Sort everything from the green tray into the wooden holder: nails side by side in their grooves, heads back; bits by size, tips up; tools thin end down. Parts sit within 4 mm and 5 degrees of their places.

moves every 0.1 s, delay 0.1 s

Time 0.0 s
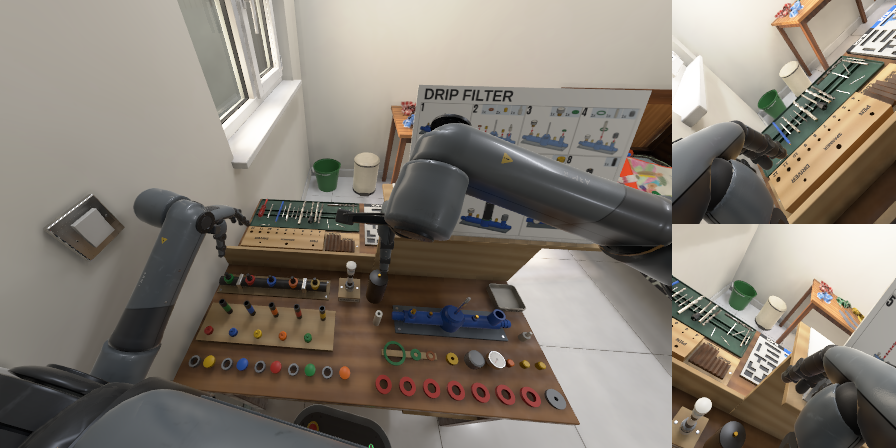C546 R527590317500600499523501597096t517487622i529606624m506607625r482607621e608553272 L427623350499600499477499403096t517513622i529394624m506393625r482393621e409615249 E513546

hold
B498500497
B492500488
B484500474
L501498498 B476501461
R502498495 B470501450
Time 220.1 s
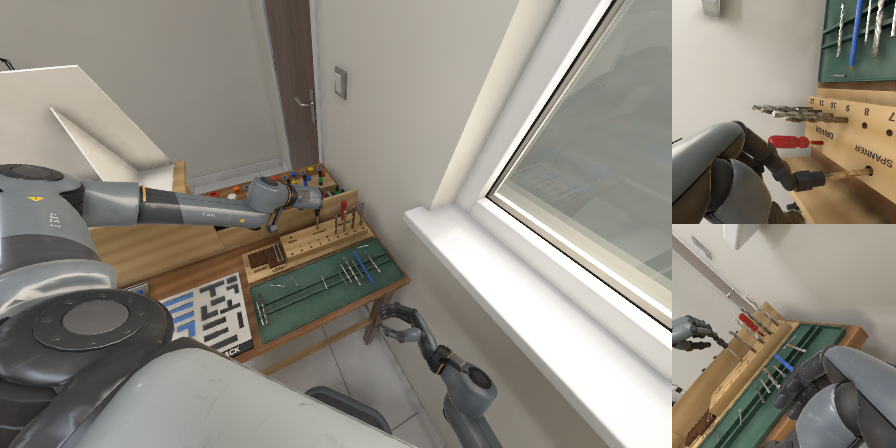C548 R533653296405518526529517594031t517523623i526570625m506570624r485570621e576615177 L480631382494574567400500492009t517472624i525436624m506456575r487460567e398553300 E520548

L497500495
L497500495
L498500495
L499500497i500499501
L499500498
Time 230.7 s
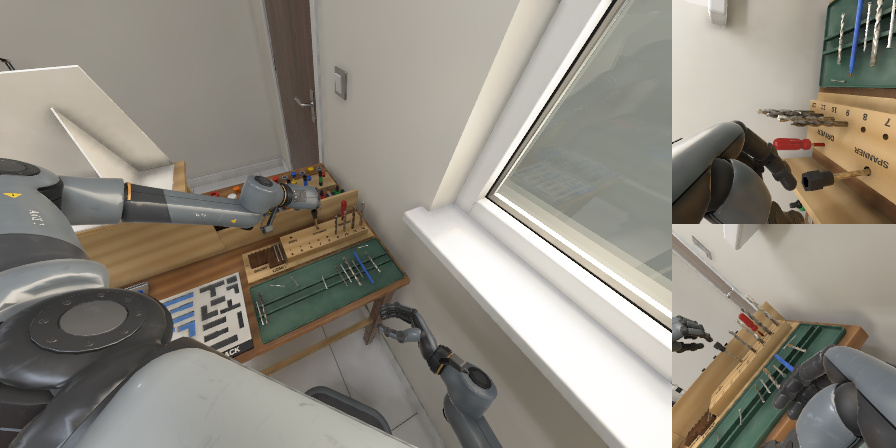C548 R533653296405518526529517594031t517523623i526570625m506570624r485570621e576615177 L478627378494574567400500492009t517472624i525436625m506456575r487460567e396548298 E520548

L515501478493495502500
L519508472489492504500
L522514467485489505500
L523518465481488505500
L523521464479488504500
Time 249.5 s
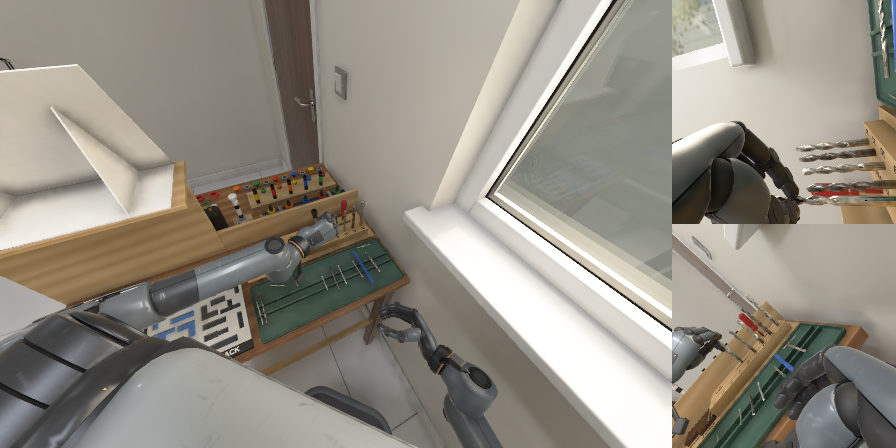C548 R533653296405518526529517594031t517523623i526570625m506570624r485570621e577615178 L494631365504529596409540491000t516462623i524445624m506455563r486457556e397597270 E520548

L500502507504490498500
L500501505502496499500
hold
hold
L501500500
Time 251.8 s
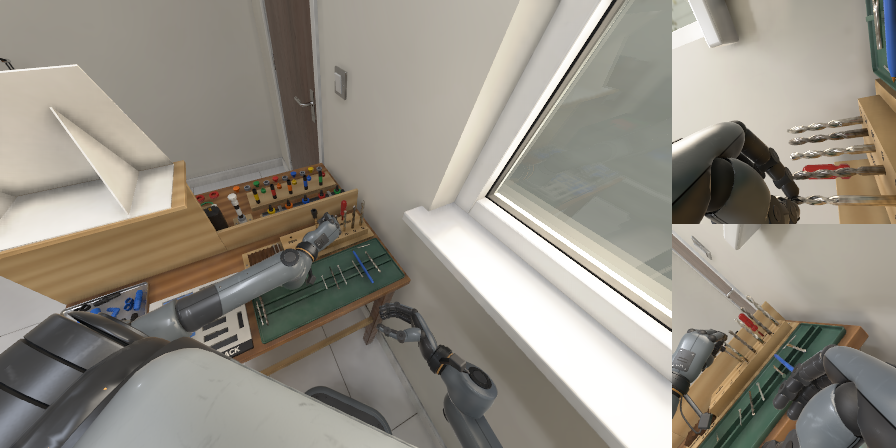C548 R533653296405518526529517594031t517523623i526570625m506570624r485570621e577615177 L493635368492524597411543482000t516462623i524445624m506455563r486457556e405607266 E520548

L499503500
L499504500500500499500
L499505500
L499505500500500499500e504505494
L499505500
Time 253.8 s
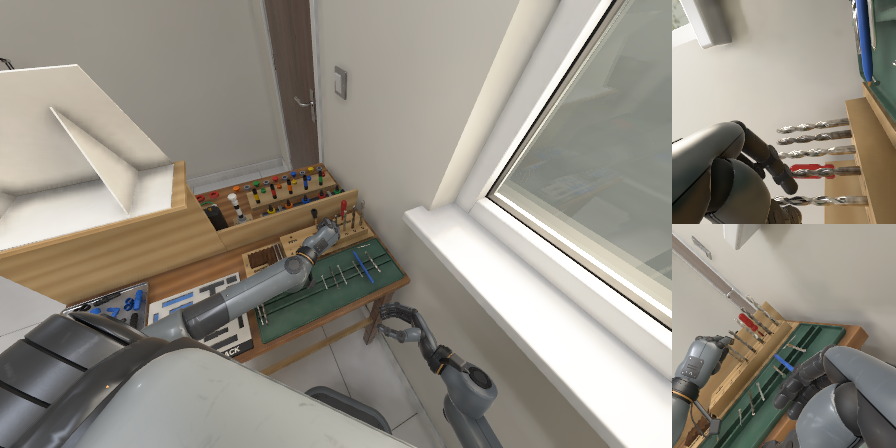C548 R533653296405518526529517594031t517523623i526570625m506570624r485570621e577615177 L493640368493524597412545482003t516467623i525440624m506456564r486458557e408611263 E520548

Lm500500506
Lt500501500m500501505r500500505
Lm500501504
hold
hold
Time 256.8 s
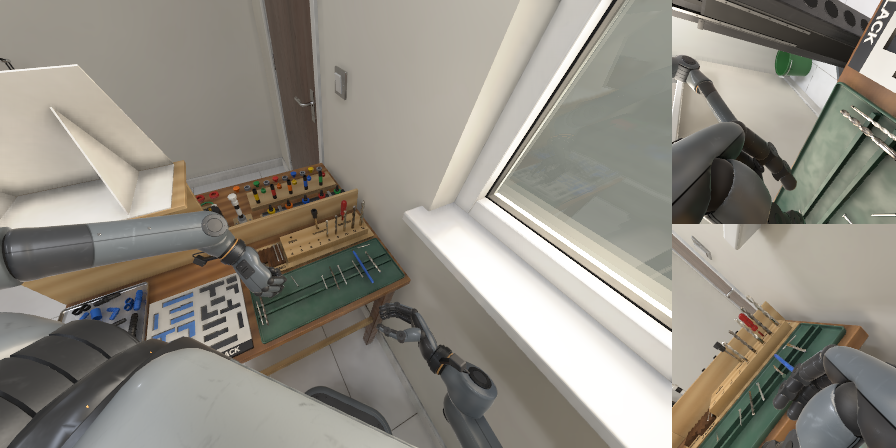C548 R533653296405517526529517594031t517523623i526570625m506570624r485570621e577615177 L460641316545581537455485588009t517471623i525436625m506456575r487460567e380549267 E520548

L476514487506522516500e508478515
L481514490505517512500
L487513494504512508500
L493510498503506504500
L496507499
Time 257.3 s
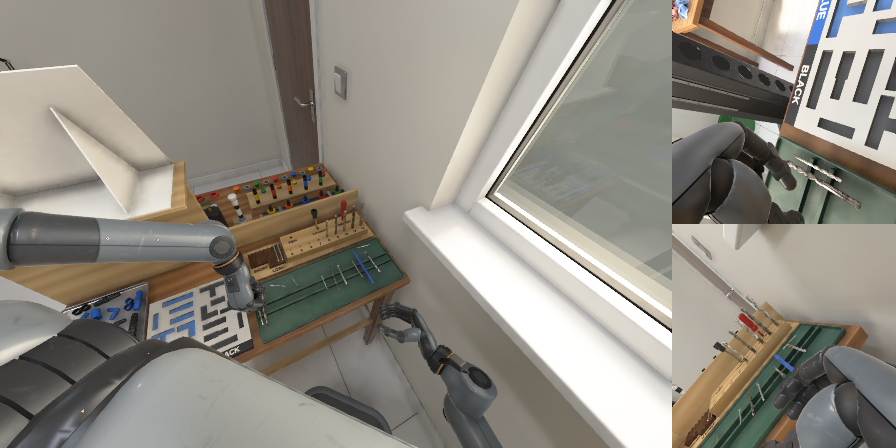C548 R533653296405517526529517594031t517523623i526570625m506570624r485570621e576615177 L449648310536588531493470595009t517471623i525436625m506456575r487460567e383541273 E520548

L498504499
L500501500
hold
hold
L500506500
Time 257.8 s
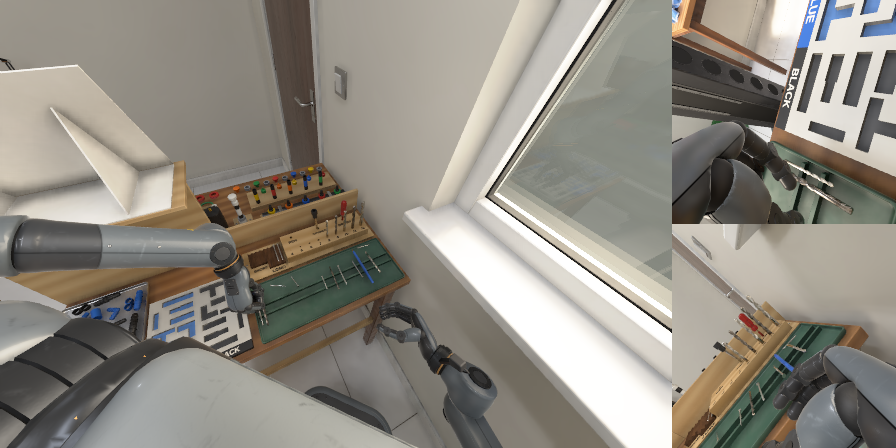C548 R533653296405518526529517594031t517523623i526570625m506570624r485570621e576615177 L447650309535588531497468595009t517471623i525436625m506456575r487460567e383543272 E520548

L500512500499501501500
L501514500
L501514500
L500511500
L500506500
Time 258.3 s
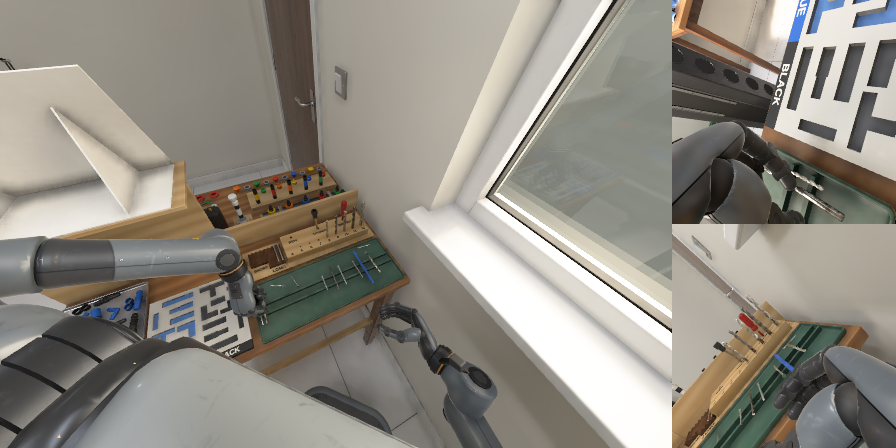C548 R533653296405518526529517594031t517523623i526570625m506570624r485570621e577615177 L448656309535589530498469595009t517471623i525436625m506456575r487460567e381553271 E520548

L501502501
L503501502i500499501
L505500503
L506499503
L507499503
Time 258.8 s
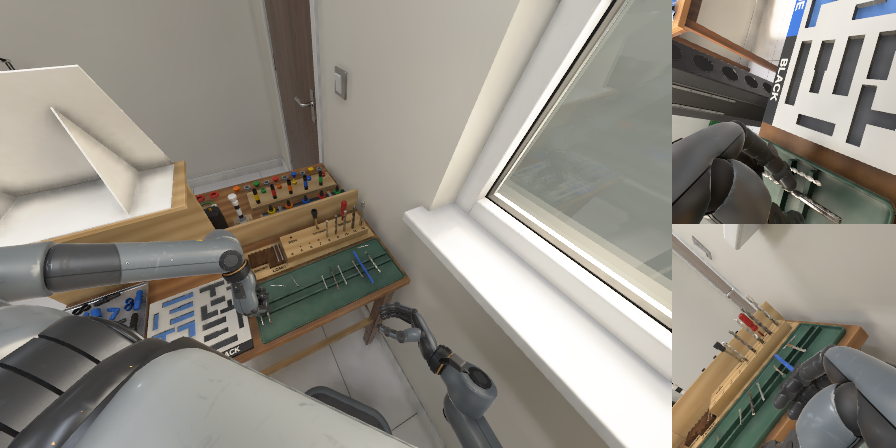C548 R533653296405518526529517594031t517523623i526570625m506570624r485570621e577615177 L449658310535589530498469595009t517471623i525436625m506456575r487460567e381556271 E520548

L507500503
L506499503
L504498502
L500497500
L497497498
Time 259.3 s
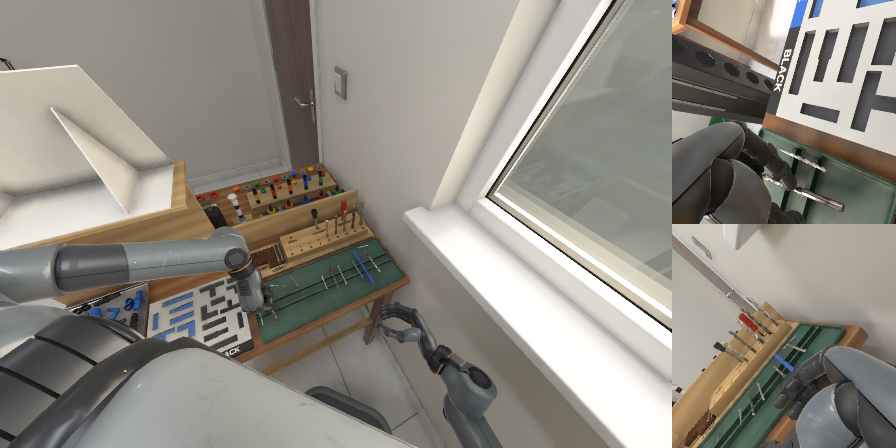C548 R533653296405518526529517594031t517523623i526570625m506570624r485570621e577615177 L452657312535589530498469595009t517471623i525436625m506456575r487460567e382560271 E520548

L495498497
L494500497
L495503498
L497505499
L499506499
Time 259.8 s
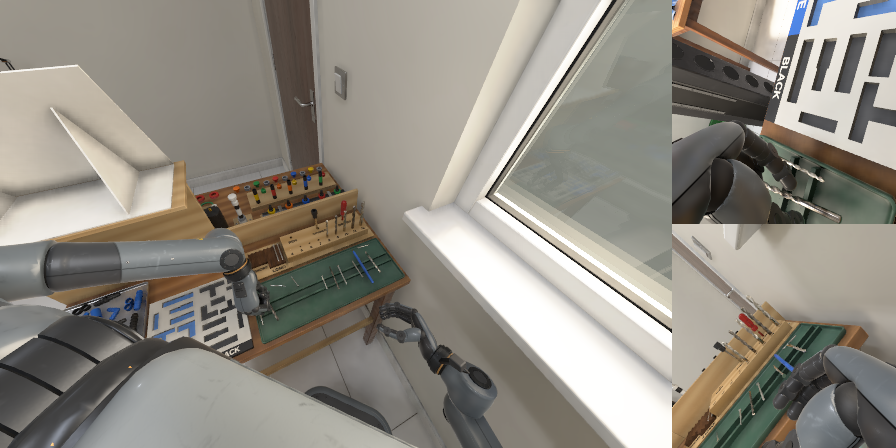C548 R533653296405518526529517594031t517523623i526570625m506570624r485570621e576615178 L449657311535589530498469595009t517471623i525436625m506456575r487460567e381556271 E520548

L500506500
L502505501
L505502502
L506500503
L505500503
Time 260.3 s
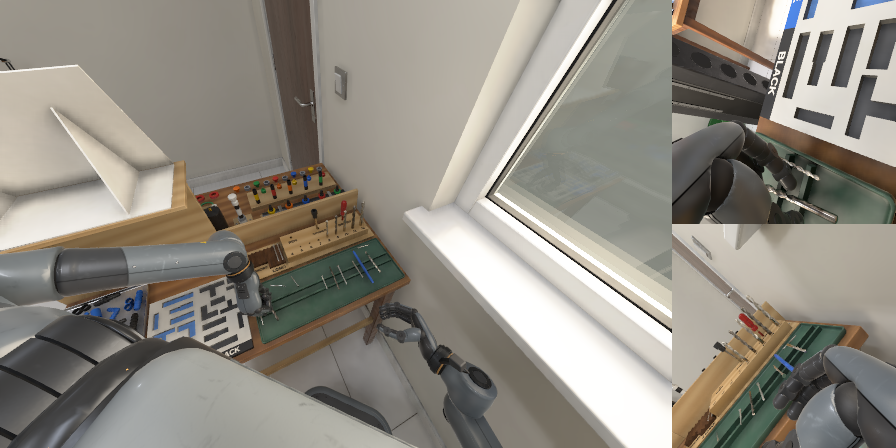C548 R533653296405518526529517594031t517523623i526570625m506570624r485570621e577615177 L451659311535589530498469595009t517471623i525436625m506456575r487460567e382560271 E520548

L503500502
L502499501
hold
hold
hold
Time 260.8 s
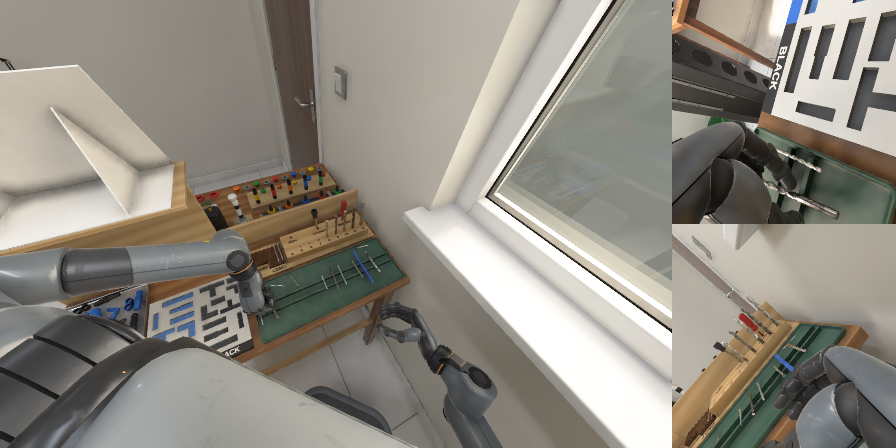C548 R533653296405518526529517594031t517523623i526570625m506570624r485570621e577615177 L452659312535589530498469595009t517471623i525436625m506456575r487460567e382562271 E520548

hold
L500495500
L501489499500501501500
L503484497501503506500
L504482496502506512500t500498501i499504500
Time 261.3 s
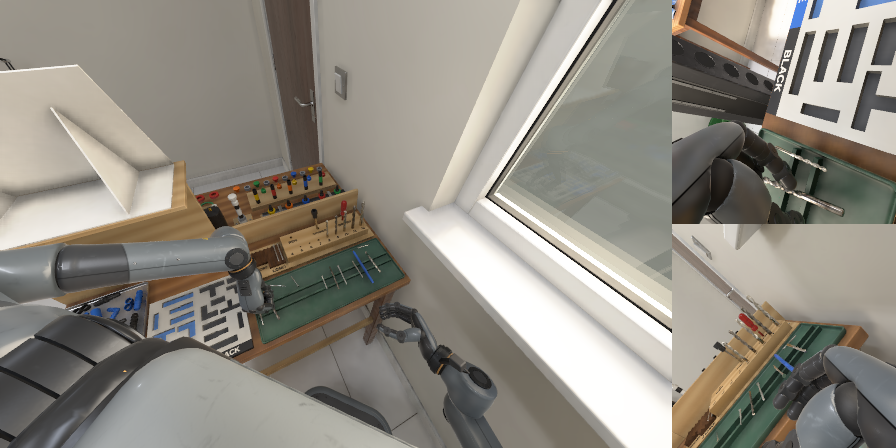C548 R533653296405518526529517594031t517523623i526570625m506570624r485570621e577615177 L452656311534589530499469595009t517471623i525436625m506456575r487460567e382560271 E520548

L506485494502509518500t501499500i500503499
L507490493503511521500t501494499i500507498m500500499r500500499
L508495494505512522500t500499500i500501500m500500501r500500501
L508499494506511522500t500496499i500504499m500500499r500500499
L508503493507511522500t500493498i499507498m500500497r500500497
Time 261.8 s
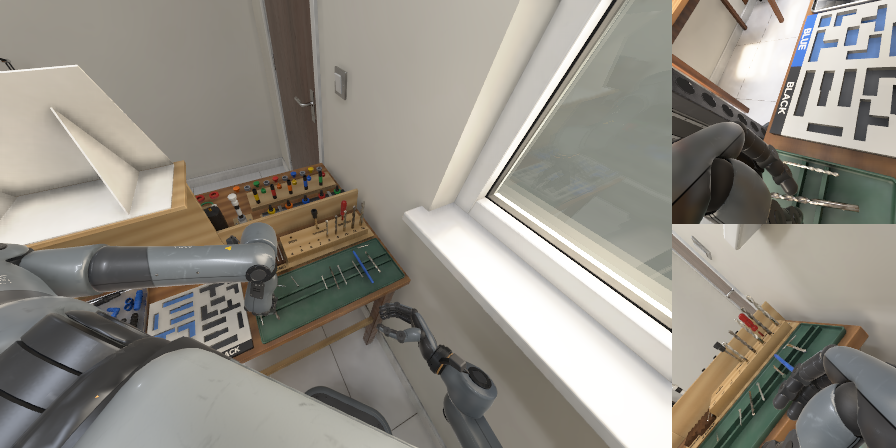C548 R533653296405518526529517594031t517523623i526570625m506570624r485570621e577615177 L454651308507594532529467590003t517468623i525440624m506456575r487460567e386567279 E520548

L507506493508511520500t499500500i500499500m500499500r500499500
L506508494507509517500t500498500i500501500m500501500r500500501
L504508496505507513500t500503502i501495502m500500502
L502507497504504508500t500499500i500501500
L501506498502502504500t500502501i500498501
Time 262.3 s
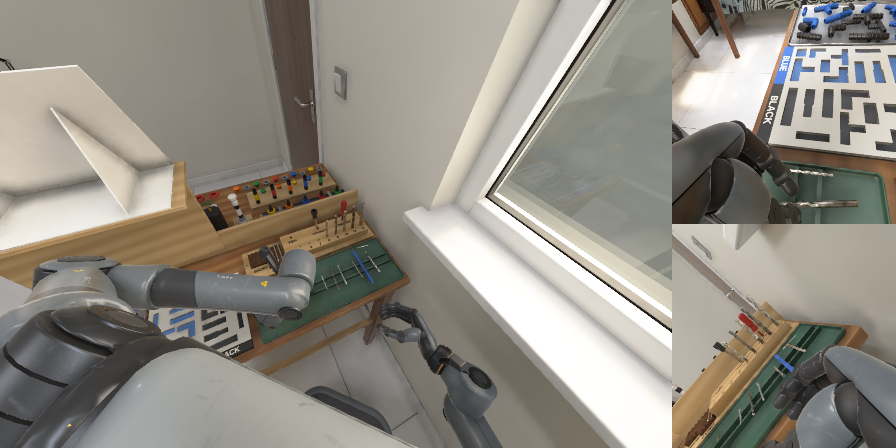C548 R533653296405518526529517594031t517523623i526570625m506570624r485570621e576615177 L456654306484588544553470579000t517466623i525442624m506456574r487460566e397585286 E520548

L500504499
hold
L500500500500500500500i500499500
hold
L500501500
L498504502
L497507504
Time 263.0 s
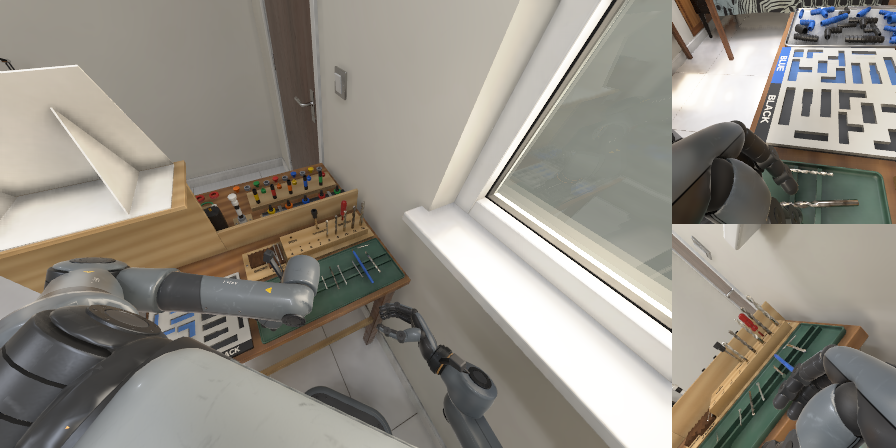C548 R533653296405518526529517594031t517523623i526570625m506570624r485570621e576615177 L457655306483587546555470578002t517467624i525440625m506456575r487460566e399588287 E520548

L495509506500501500500
L495510506
L496511504
L499510502
L500507500
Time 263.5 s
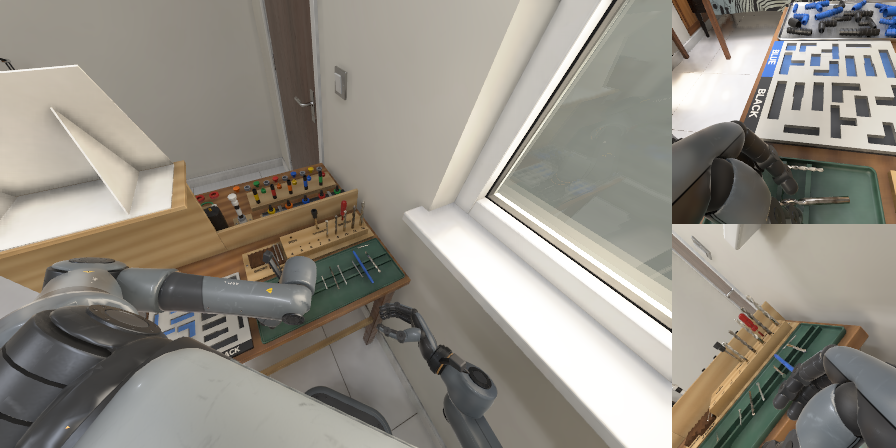C548 R533653296405518526529517594031t517523623i526570625m506570624r485570621e577615177 L454660308483587546556470578003t517467624i525440625m506456575r487460566e399587287 E520548

L500504500
hold
Lt500496500i500502500
L500500500501496498500t500494500i500504500
L500500500501492496500t500493499i500505500
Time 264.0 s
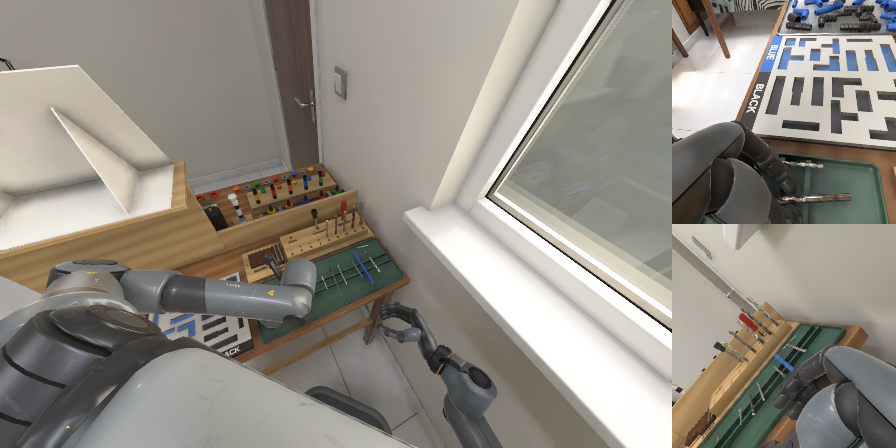C548 R533653296405518526529517594031t517523623i526570625m506570624r485570621e576615178 L454662308483587546556470578002t517467624i525441625m506456575r487460566e399588287 E520548

L500501501501491495500t500493499i499505500
L500501500501492495500t500497499i500503500
L499501500500495496500t501495498i500504498m500500499
Lt501491497i499508496m500500497r500500497
Lt502489496
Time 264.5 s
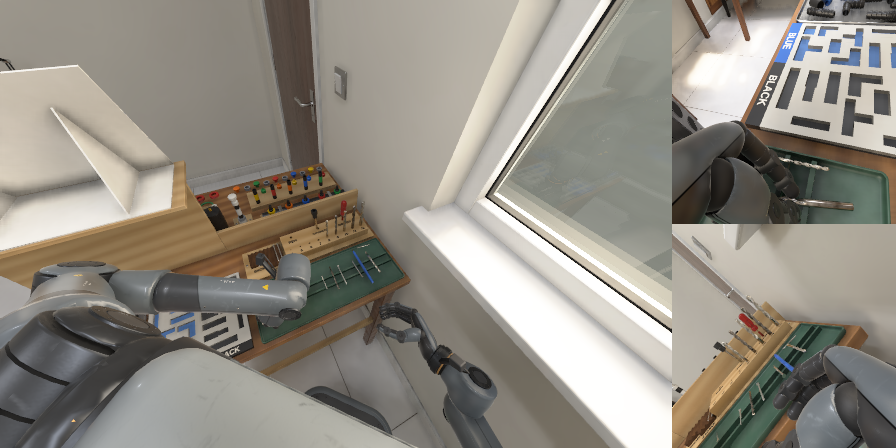C548 R533653296405517526529517594031t517523623i526570625m506570624r485570621e576615178 L454662309484588545542465583000t516463624i524445625m506456575r487460566e396586285 E520548

Lm500500497r500500497
Lt502490497m500500497r500500497
Li499508497m500500497r500500497
L500499500m500500497r500500497
L500496500500498500500
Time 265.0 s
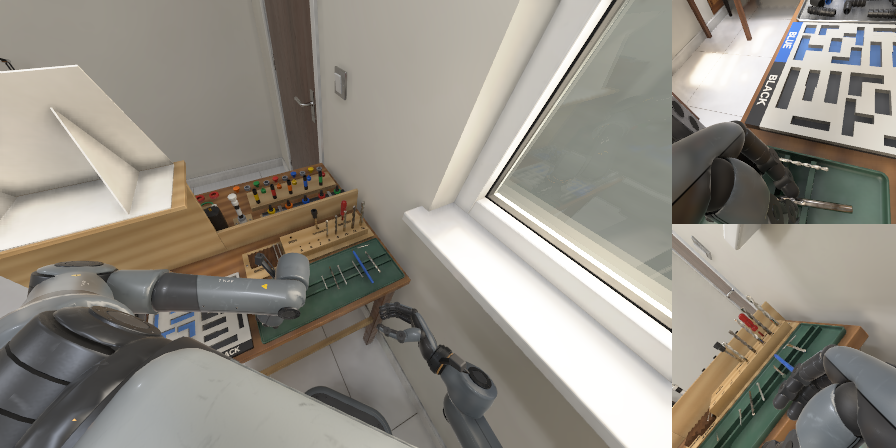C548 R533653296405517526529517594031t517523623i526570625m506570624r485570621e576615177 L454662308484588545542465584000t515461623i524445624m506456570r487460562e396586284 E520548

L499493500499496499500t503492498m500500497r500499497
L501489503498489497500
L505485509497482495500
L509483516497477491500t503491497m500500497r500499498e498498499
L511483522498474488500
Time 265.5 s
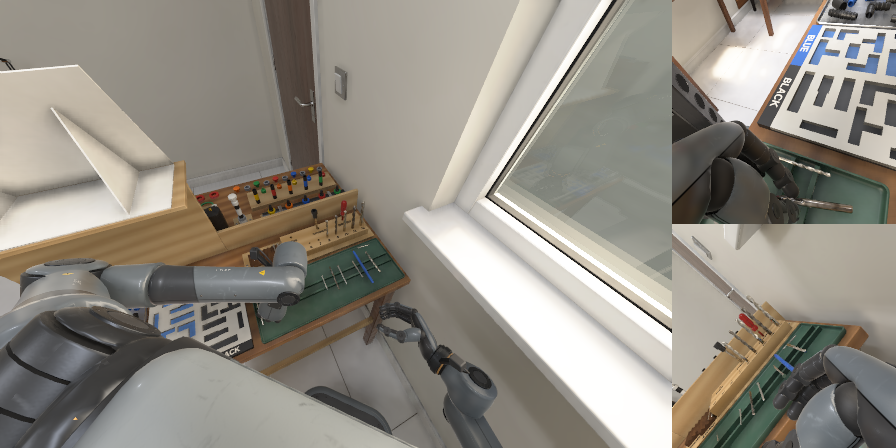C548 R533653296405518526529517594031t517523623i526570625m506570624r485570621e577615178 L455658310481590540526466590000t516461623i524445624m506456566r487459558e396584285 E520548

L513484524499473485500
L514484525501473482500
L514484526503475479500
L514484526504477478500
L515485526505478477500
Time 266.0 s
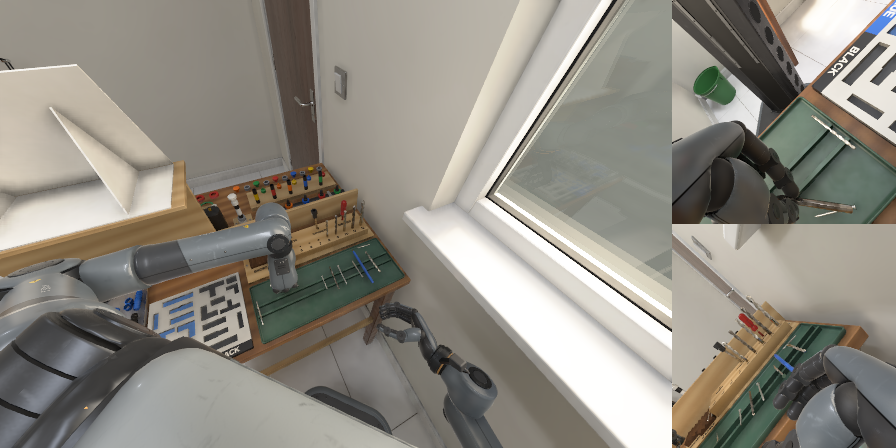C548 R533653296405518526529517594031t517523623i526570625m506570624r485570621e577615177 L463649323492594532470467589000t516461623i524445624m506456564r487458557e392582281 E520548

L515487526506478476500
L514488526506479476500e497514474
L514489525507480475500
L514491525508480475500
L513492526508480476500
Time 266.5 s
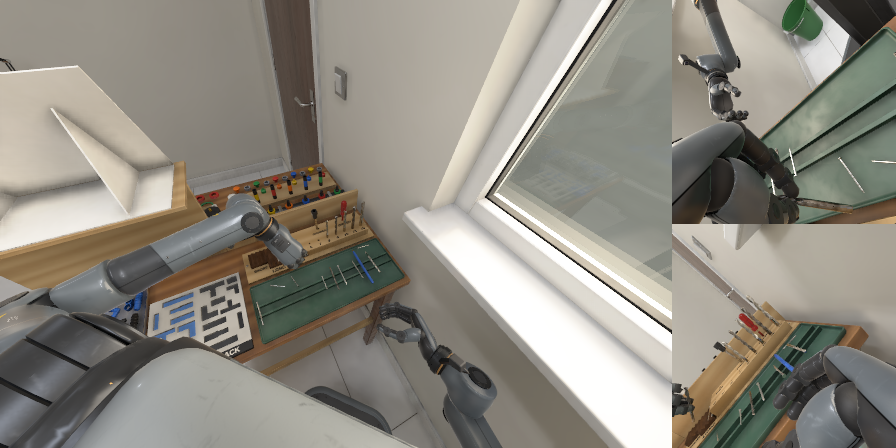C548 R533653296405518526529517594031t517523623i526570625m506570624r485570621e576615177 L472642337518588543425484564000t516461623i524445624m506456564r487458557e390587269 E520548

L514494525509480476500
L515496525509480476500
L515499524509479477500
L514501524510478479500
L514503523510478481500
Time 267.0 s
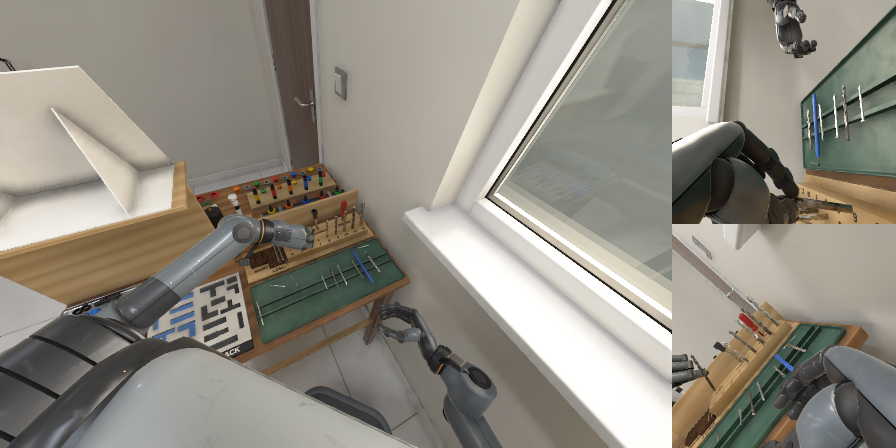C548 R533653296405518526529517594031t517523623i526570625m506570624r485570621e576615178 L479638351532570563407512534000t516461623i524445624m506456564r487458557e397602255 E520548

L513505521509479483500
L511506516507482487500
L508507512506485491500
L505505508504490495500
L503503503502494497500t504492498m500499500r500499500
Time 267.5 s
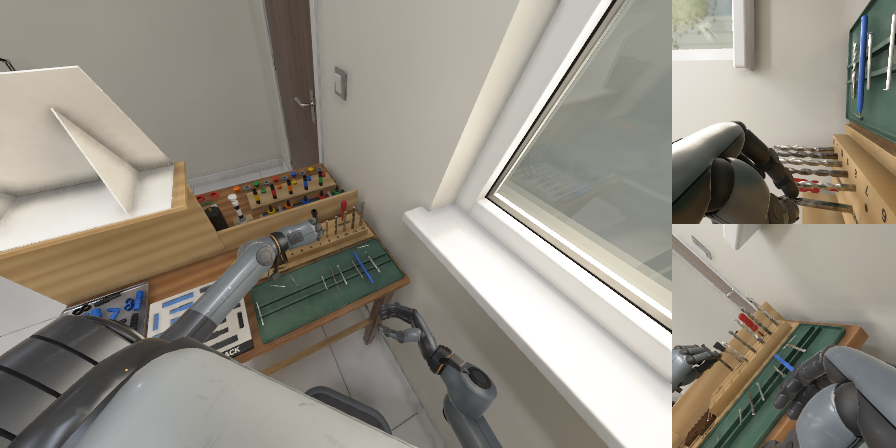C548 R533653296405518526529517594031t517523623i526570625m506570624r485570621e576615177 L484640364521549584408540499000t516461623i524445624m506456564r487458557e414616245 E520548

L502502501
hold
L500500500501500500500
hold
hold
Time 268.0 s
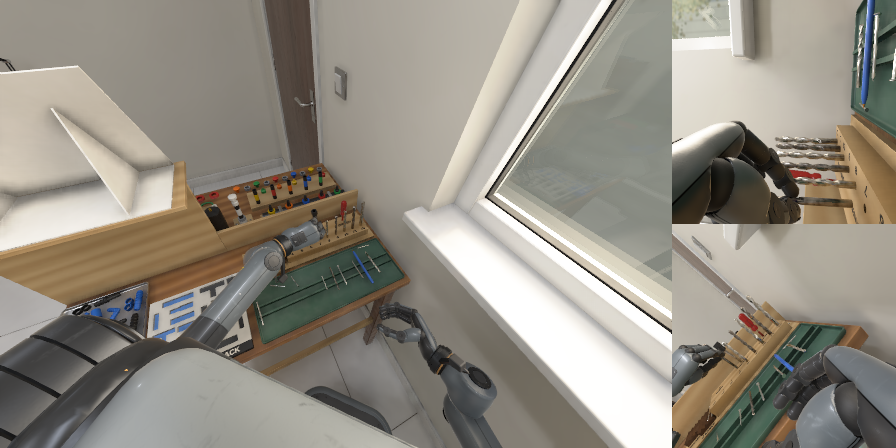C548 R533653296405518526529517594031t517523623i526570625m506570624r485570621e576615178 L485641365518547586410543495000t517462624i524445624m506455564r486457556e417618244 E520548

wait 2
L500500500
L499501500
L499502500
L499502499
L499502499
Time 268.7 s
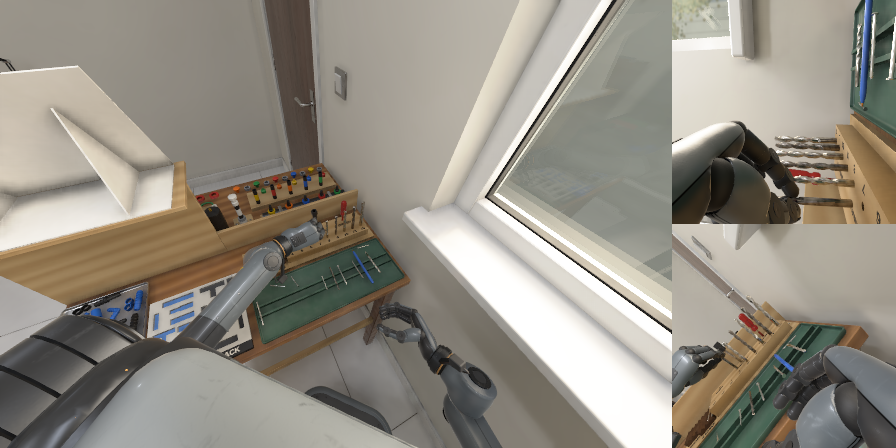C548 R533653296405518526529517594031t517523623i526570625m506570624r485570621e576615178 L484641365518547587410543495000t517462624i524445624m506455564r486457556e417618244 E520548

L499503500
L500503500
L500502500
L500502500
L500502500
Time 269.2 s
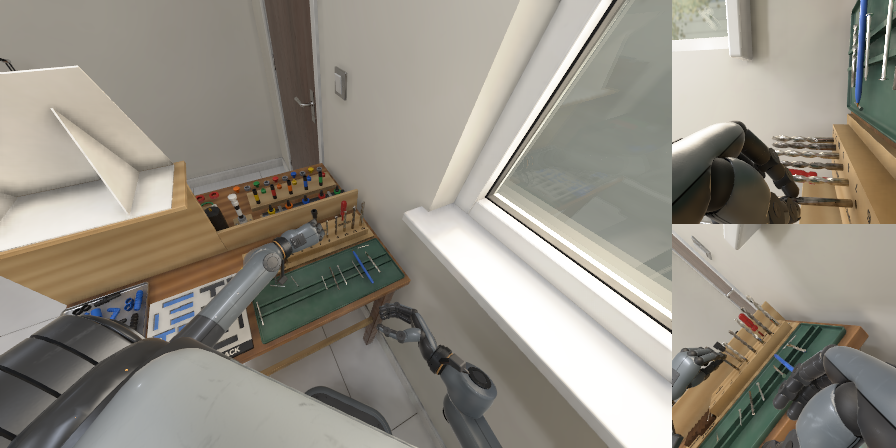C548 R533653296405518526529517594031t517523623i526570625m506570624r485570621e576615177 L484643365518547587410543495000t517462624i524445624m506455564r486457556e415617244 E520548

L500502500
L500502500e502502499
L500502500
L500503500500500501500
L501503500
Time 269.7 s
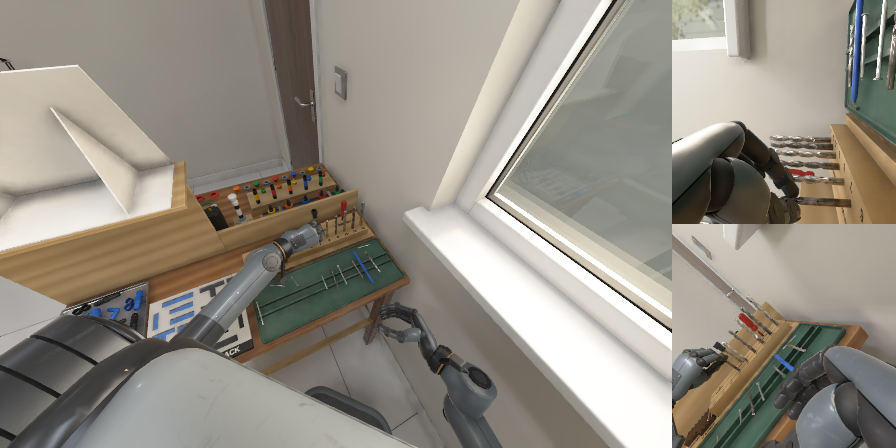C548 R533653296405518526529517594031t517523623i526570625m506570624r485570621e576615177 L484644365518547587410543495000t517462624i524445624m506455564r486457556e415617245 E520548

L502504500499500502500
L502504500499500503500
L501504500
L501504500500500501500
L500505500500500501500
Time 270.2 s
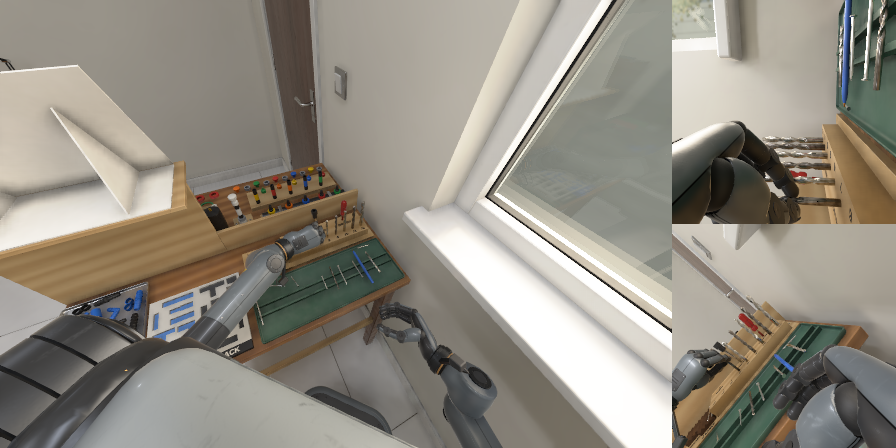C548 R533653296405518526529517594031t517523623i526570625m506570624r485570621e576615177 L485646365516548586408539495000t517462624i524445624m506455564r486457556e418618244 E520548

L500505500t501491497
L500505500
L500505500
L500504500
L500503500
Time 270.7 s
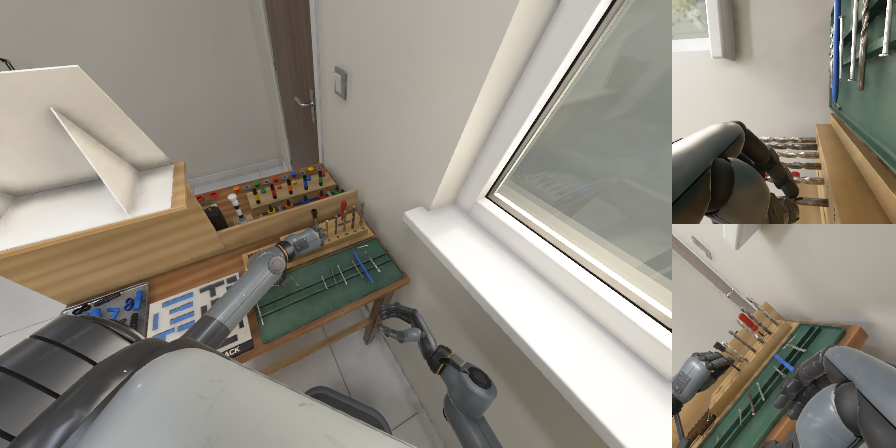C548 R533653296405518526529517594031t517523623i526570625m506570624r485570621e576615177 L485649365515548586408539495000t516461623i524445624m506455564r486457556e417618245 E520548

L500503500
Lt502494498i499507498
L500501500t501498499i500502499
Lt500501500i500499500
Lt500501500
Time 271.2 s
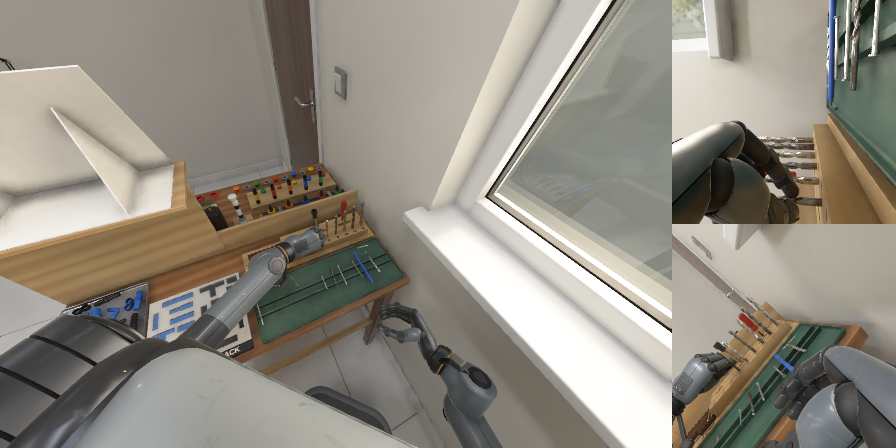C548 R533653296405518526529517594031t517523623i526570625m506570624r485570621e576615177 L485650365515548586408539495000t516462623i524445625m506455564r486457556e416617246 E520548

Lt500502500i500498500
Lt500502500i500498500
Lt500504500i500496500
Lt500504500m500501502r500501502
Lt501504500i500498500m500500506r500501505
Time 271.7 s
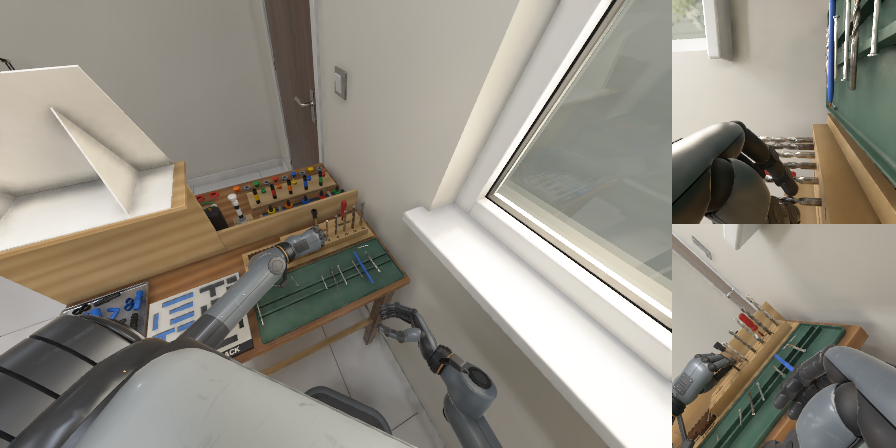C548 R533653296405518526529517594031t517523623i526570625m506570624r485570621e576615177 L485650365515548586408538495000t516465623i525441625m506455564r486457556e416617246 E520548

Lt501502500m500500506r500501505
Lm500500506r500501505
Lm500500505r500501505
Lm500501505r500501504
Lr500501503
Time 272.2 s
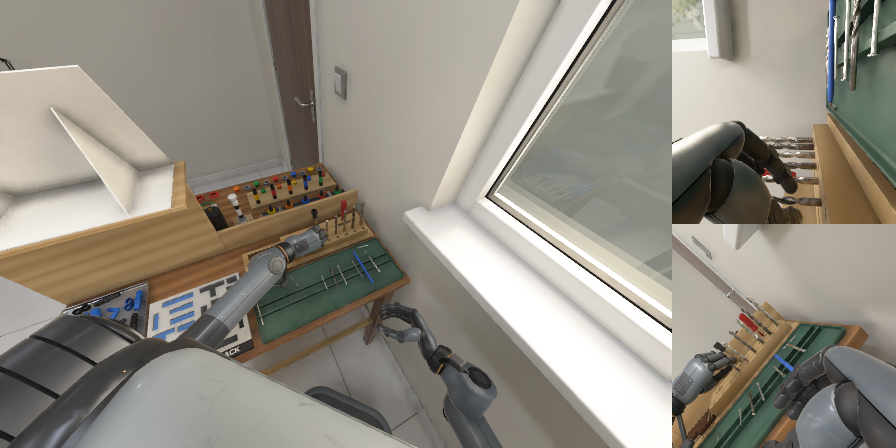C548 R533653296405518526529517594031t517523623i526570625m506570624r485570621e576615177 L485650365515548586408539495004t516468623i525439625m506456571r487459563e416617246 E520548

hold
L500500499
L499498494
L500495489
L502492485497500500500
